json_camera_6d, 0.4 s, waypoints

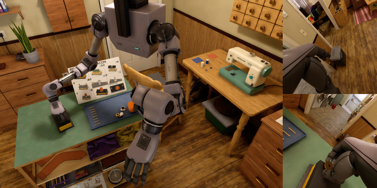R -534 165 1315, 5 75 66, 50 55 -67, 19, tips 15 30 124, 22 63 126, 5 63 125, -11 40 59, -27 38 54. L -9 229 627, 5 76 65, 57 -56 61, 96, tips 15 12 123, 26 -105 124, 5 -106 125, -16 -106 122, -40 -102 103. Base. Camera 1050, -5 -76 -65
{"right": {"position": [-0.534, 0.165, 1.315], "rotation": [0.864, -0.365, 0.348, 0.501, 0.547, -0.670], "gripper": 0.019, "thumb": [0.015, 0.030, 0.124], "index": [0.022, 0.063, 0.126], "middle": [0.005, 0.063, 0.125], "ring": [-0.011, 0.040, 0.059], "little": [-0.027, 0.038, 0.054]}, "left": {"position": [-0.009, 0.229, 0.627], "rotation": [-0.821, -0.339, 0.459, 0.568, -0.556, 0.607], "gripper": 0.096, "thumb": [0.015, 0.012, 0.123], "index": [0.026, -0.105, 0.124], "middle": [0.005, -0.106, 0.125], "ring": [-0.016, -0.106, 0.122], "little": [-0.040, -0.102, 0.103]}, "base": [0.000, 0.000, 0.000]}

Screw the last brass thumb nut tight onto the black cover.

{"right": {"position": [-0.534, 0.165, 1.315], "rotation": [0.940, 0.179, -0.289, -0.336, 0.625, -0.705], "gripper": 0.004, "thumb": [0.017, 0.055, 0.115], "index": [0.021, 0.049, 0.121], "middle": [0.005, 0.052, 0.120], "ring": [-0.012, 0.042, 0.056], "little": [-0.027, 0.039, 0.052]}, "left": {"position": [-0.009, 0.229, 0.626], "rotation": [-0.821, -0.338, 0.459, 0.568, -0.555, 0.607], "gripper": 0.096, "thumb": [0.015, 0.012, 0.123], "index": [0.026, -0.105, 0.124], "middle": [0.005, -0.106, 0.125], "ring": [-0.016, -0.106, 0.122], "little": [-0.040, -0.102, 0.103]}, "base": [0.000, 0.000, 0.000]}
